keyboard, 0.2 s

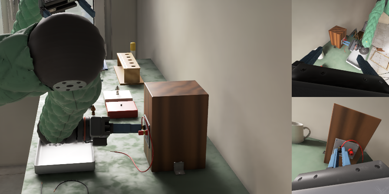R -24 449 1113, 99 6 16, 17 -48 -86, 11. L -211 201 1373, 61 46 -64, -78 21 -59, 110. Base. Camera 537, 0 31 95, 100 0 0

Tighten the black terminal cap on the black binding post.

R> a1 w1 i24 e1 j4 x11
